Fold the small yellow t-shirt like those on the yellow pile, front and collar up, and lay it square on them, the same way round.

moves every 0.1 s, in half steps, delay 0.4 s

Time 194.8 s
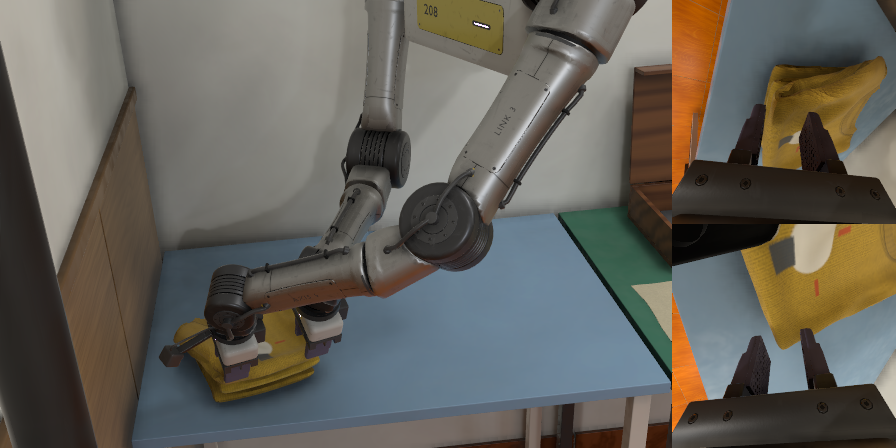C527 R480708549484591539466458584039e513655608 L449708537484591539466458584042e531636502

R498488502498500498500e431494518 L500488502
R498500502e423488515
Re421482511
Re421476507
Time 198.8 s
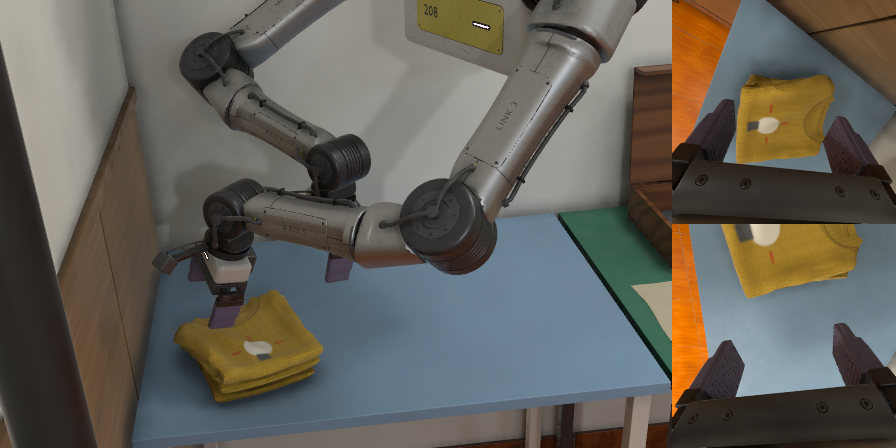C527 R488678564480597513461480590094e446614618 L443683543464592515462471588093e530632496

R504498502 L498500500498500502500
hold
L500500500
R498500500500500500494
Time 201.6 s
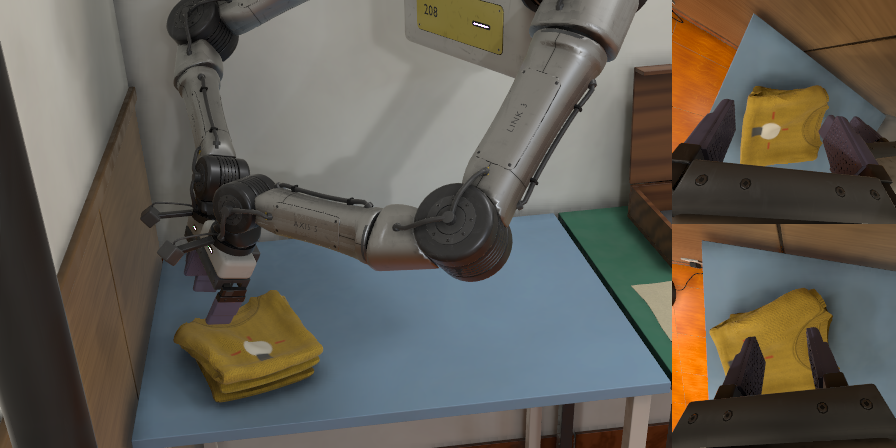C527 R433690567470595488460499592046e438603642 L443678537455589513462468587093e534632490

R473540490 L502496494
R479542491 L502498494502500500500
R483538491 L502498494
R486534493 L502498494
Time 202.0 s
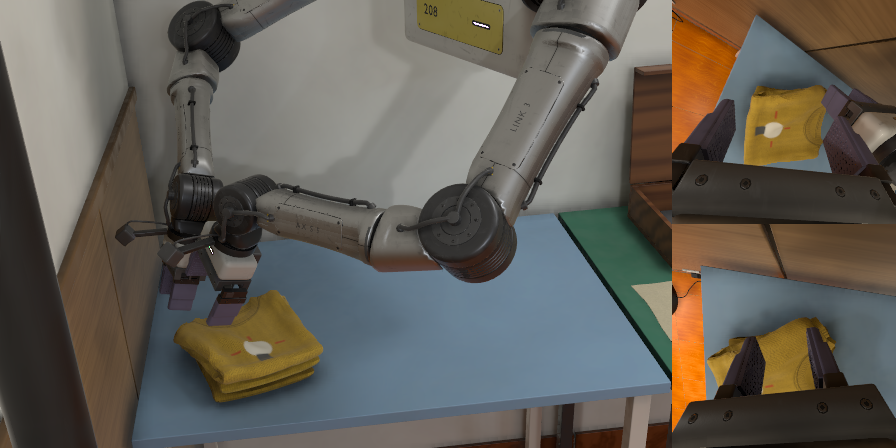C527 R423696565469594487460500592046e439606638 L444677535456589514462467587093e535631488

R492522496
hold
hold
hold
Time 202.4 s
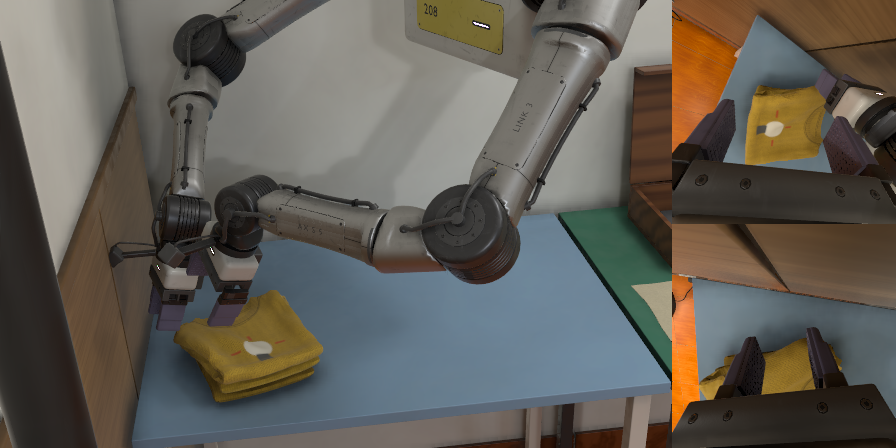C527 R418704563469594487460500592046e442611632 L445676534456588515462466586093e536631487

R500504500
R498508502e498498494
R500510502
R498510500
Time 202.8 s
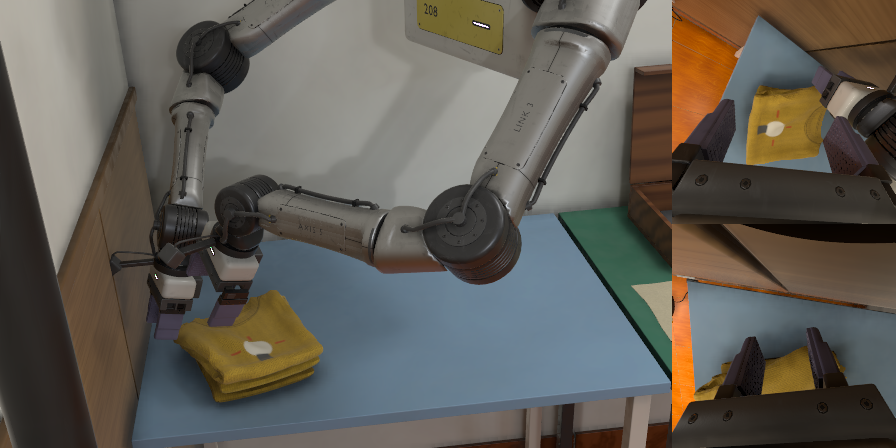C527 R417707562469594487460500592046e443612631 L445676534456588515462466586093e537631487

R500512500
R500514502
R498516502
R498518502
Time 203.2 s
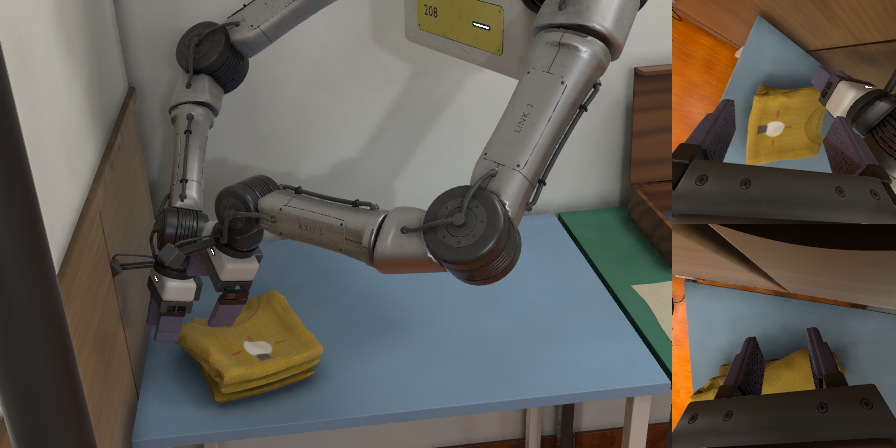C527 R417709562469594487460500592046e443612630 L445676534456588515462466586093e536631487

R500518500
R500518500
R500518500
R500520502
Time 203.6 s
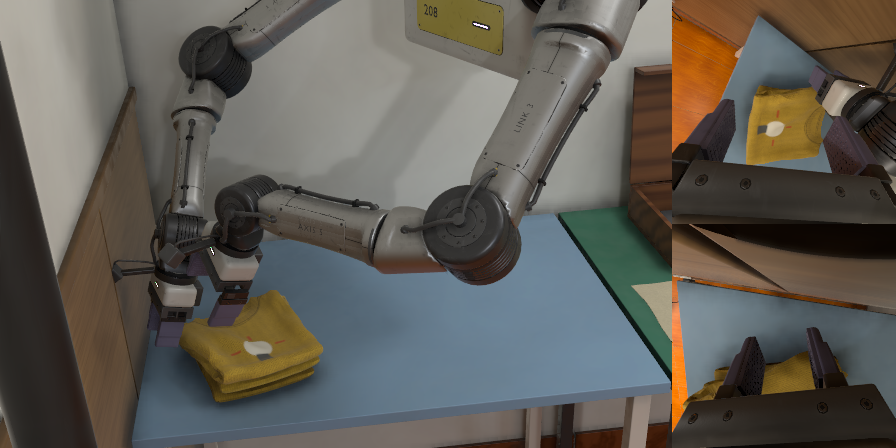C527 R417712563469594487460500592046e444614629 L445676534456588515462466586093e536631487

R500522500
R500522500
R504516500
R506510502
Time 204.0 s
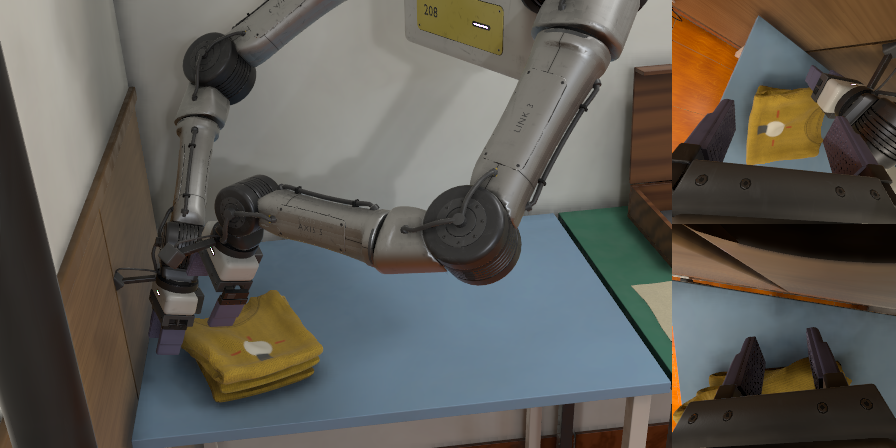C527 R417716563469594487460500592046e446617627 L445676534456588515462466586093e536631487

R510502507
R516496507
R517494509
R516494507
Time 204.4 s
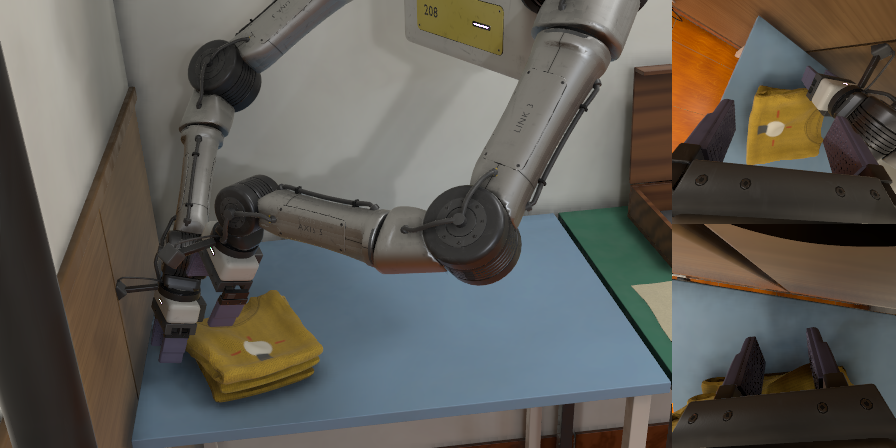C527 R417720563469594487460500592046e448619626 L445676534456588515462466586093e536631487

R514494505
R512492505
R510490505e494490508
R510490503e494490506
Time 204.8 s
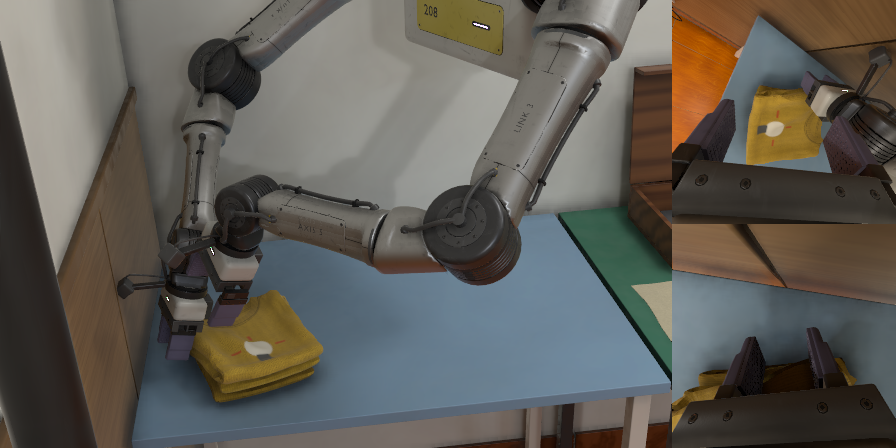C527 R420719564469594487460500592046e447619628 L445676534456588515462466586093e536631487

R508492502e496492506
R508494502
hold
hold
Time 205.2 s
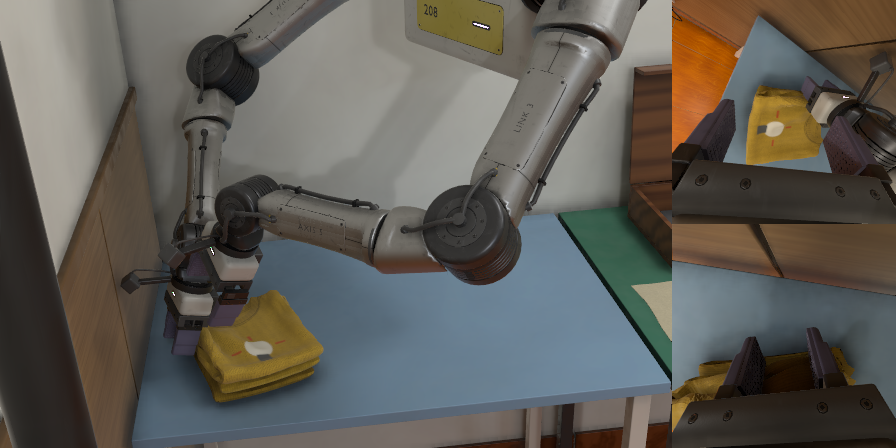C527 R422717565469594487460500592046e446618630 L445676534456588515462466586093e536631487

hold
R488496495
R479490491
R477480489
R484472493
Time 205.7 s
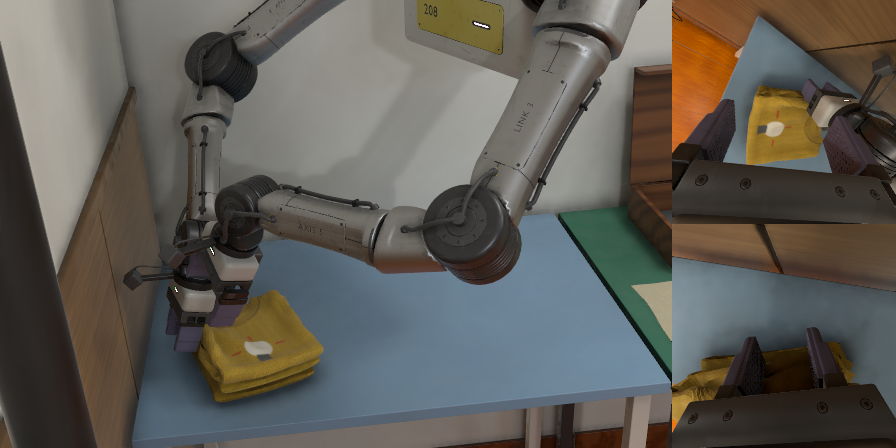C527 R423716565469594487460500592046e446617631 L445676534456588515462466586093e536631487

R490460495
R494452498
R498448498e479466517
R502446500e479464519
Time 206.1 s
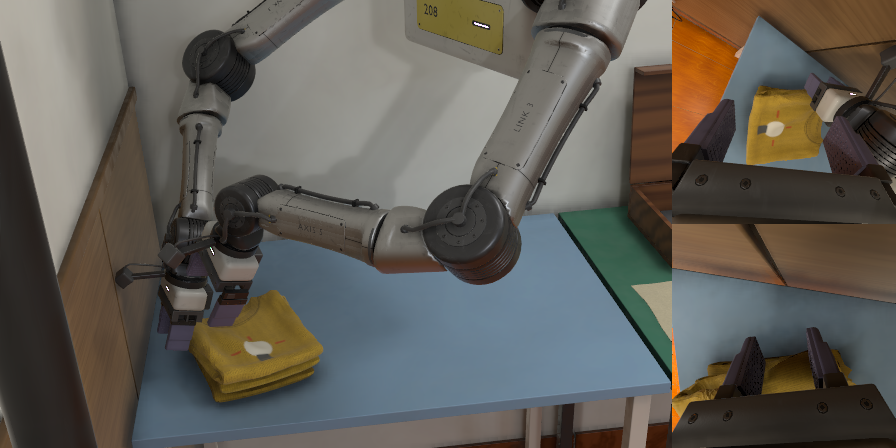C527 R420713564469594487460500592046e445616630 L445676534456588515462466586093e536631487

R512446505e482466525
R522446507500500498500e484468525
R531448510502500496500
R539450512502500494508
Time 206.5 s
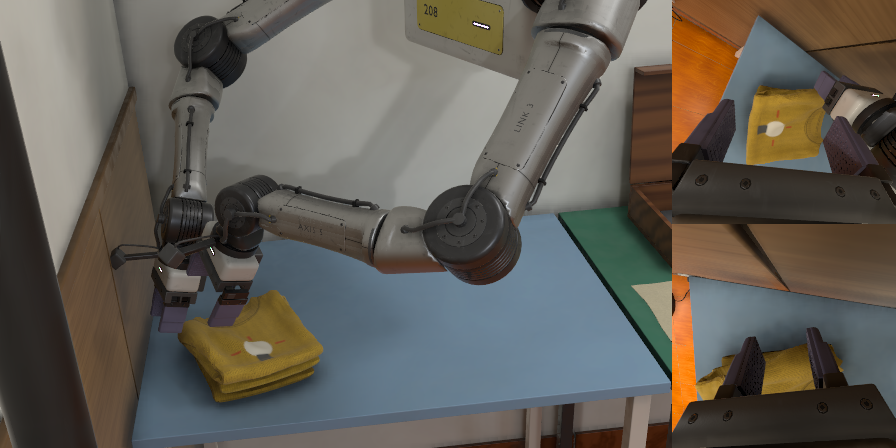C527 R419704563469594487460500592046e442611633 L445676534456588515462466586093e536631487

R543456513
R545464515502500496516
R549468513502500494500
R551470515504500492516e495484514
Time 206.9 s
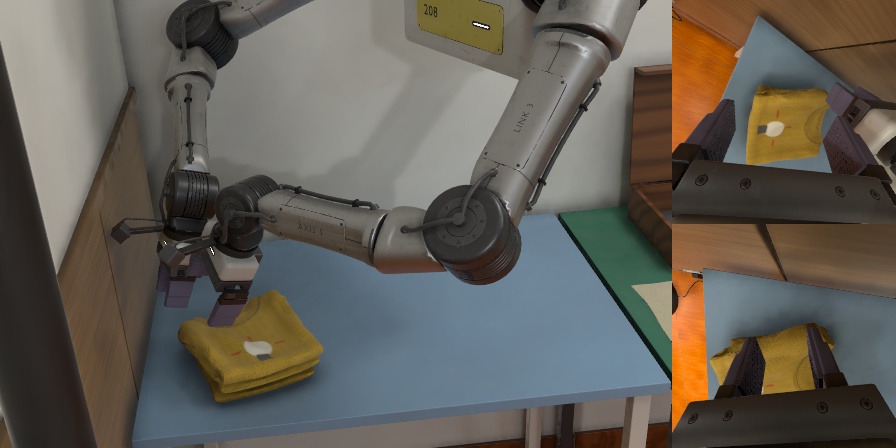C527 R424692565470595487460500592046e438604638 L445676534456588515462466586093e536631487

R555474517504500492500e495486512
R559478518504500492508e497490512
R561480518502500492500e499496512
R561480518502500492508
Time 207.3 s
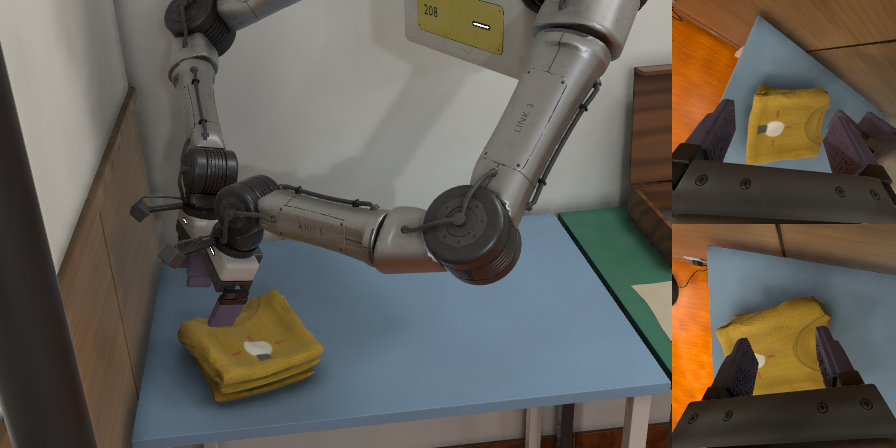C527 R434685568474596488460500592066e437601643 L445676534456588515462466586093e536631487

R561482518502500492500
R561484518504500492508
R559486516504500494500
R557488513502500496500
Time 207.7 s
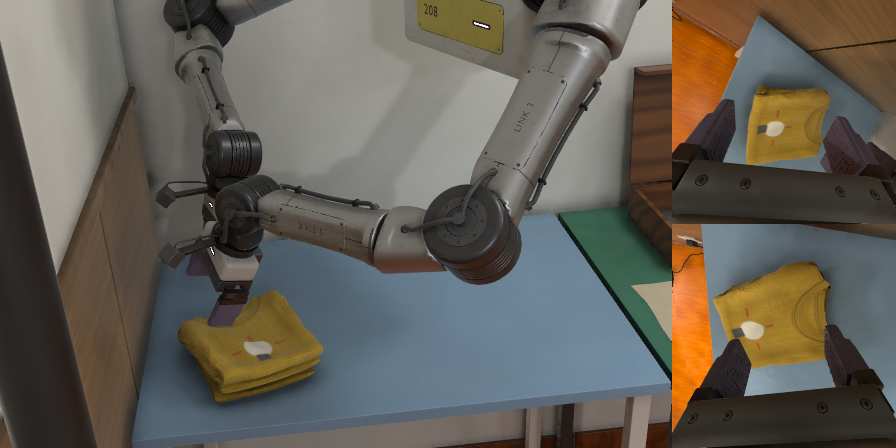C527 R446680571479597491460500592082e437598646 L445676534456588515462466586093e536631487

R553490511500500496500e500502494
R551492511502500496500e500504494
R547490511502500496500e502508494
R547494511e504512496
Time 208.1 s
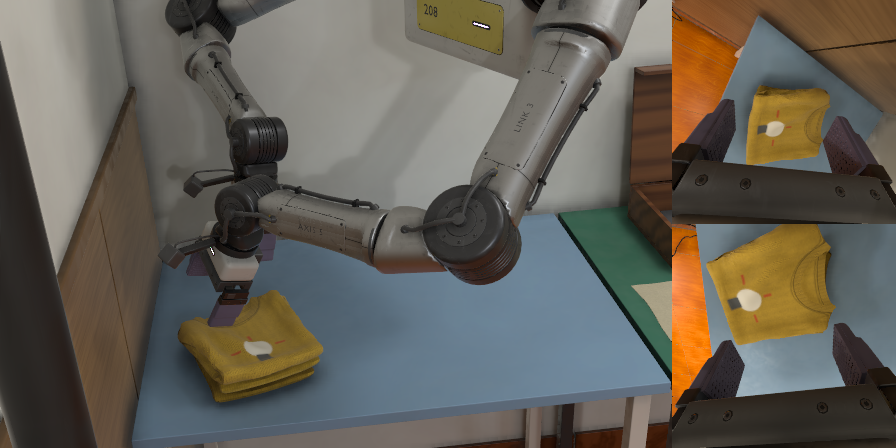C527 R459676574483598493460500592094e437599647 L445676534456588515462466586093e536631487

R541494510500500498500
R538496508500500498500
R536498508502500498500
R532498506502500498500
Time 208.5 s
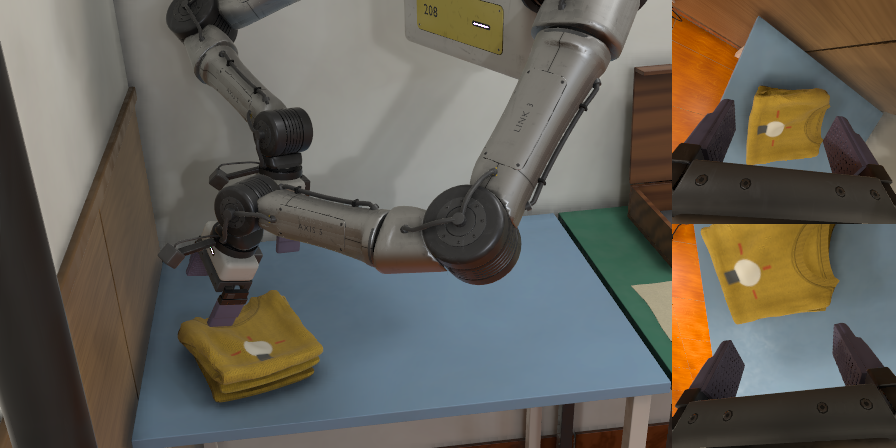C527 R469674577486599494460500592094e437601646 L445676534456588515462466586093e536631487

R520498503
hold
hold
hold
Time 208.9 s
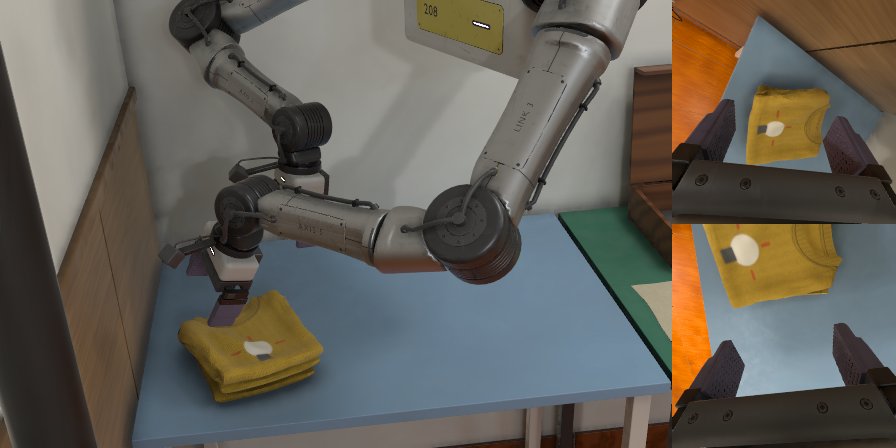C527 R477674578487599495460500592094e438603645 L445676534456588515462466586093e536631487

hold
hold
hold
hold
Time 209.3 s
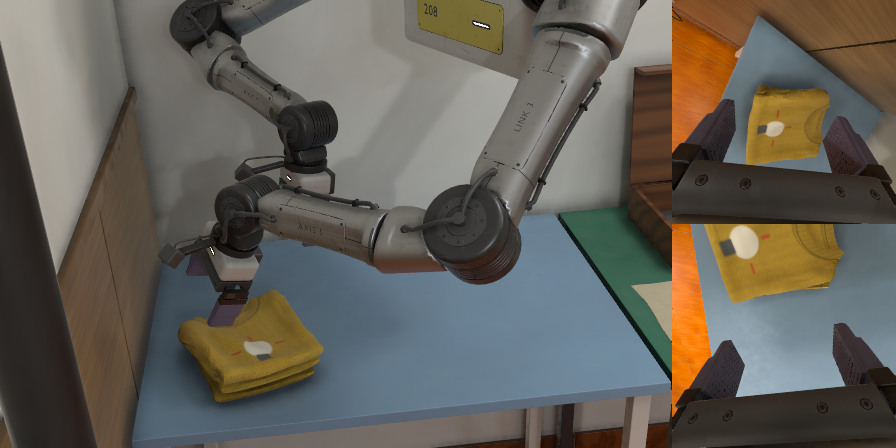C527 R478673579487599495460500592094e439604645 L445676534456588515462466586093e536631487

hold
hold
hold
hold
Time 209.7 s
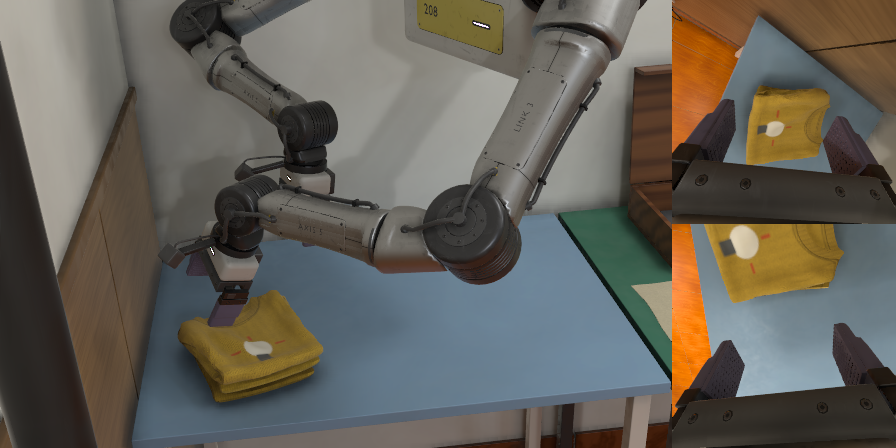C527 R478674579487599495460500592094e439604645 L445676534456588515462466586093e536631487

hold
hold
hold
hold
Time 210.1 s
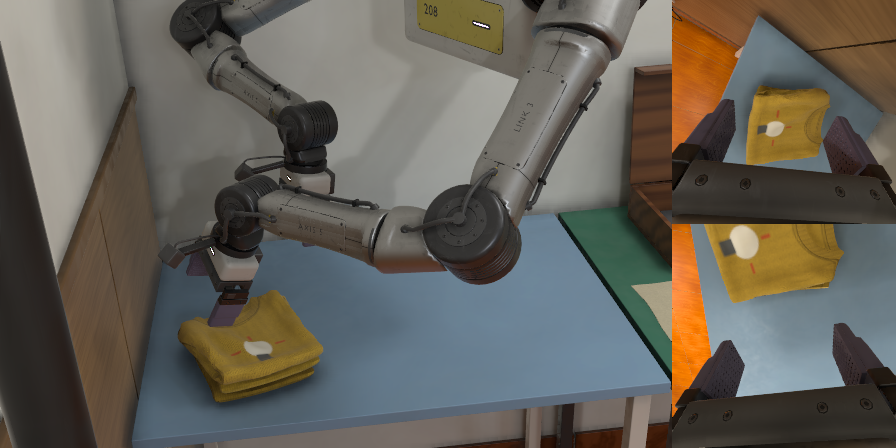C527 R478674579487599495460500592094e439604645 L445676534456588515462466586093e536631487

done
